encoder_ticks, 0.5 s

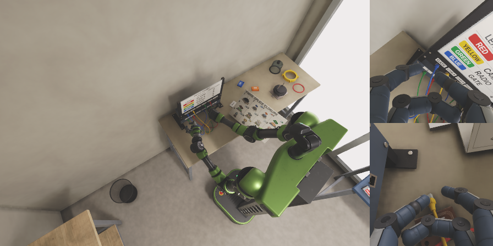R joints -9 26 60 139 55 16, 672 -263 897, -5 -53 -85, -100 7 1, 0, tips 0 -11 145, 12 23 148, -12 -22 98. L joints -3 5 115 -123 52 -87, 661 95 1151, 81 -21 -55, 14 -83 53, 0, tips 0 13 146, 12 -21 146, -12 22 97. Torso joints 728. Base. Camera 146 537 2552, 35 -27 -89, -68 -73 -5
1949,2341,2735,3626,2674,2227,0,0,-11,145,12,23,148,-12,-22,98,2015,2106,3352,645,2642,1057,0,0,13,146,12,-21,146,-12,22,97,728,0,0,2048

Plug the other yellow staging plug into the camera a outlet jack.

1949,2372,2690,3638,2700,2226,0,0,-11,146,12,23,148,-12,-22,97,2015,2106,3351,645,2642,1057,0,0,13,146,12,-22,146,-12,22,97,728,0,0,2048
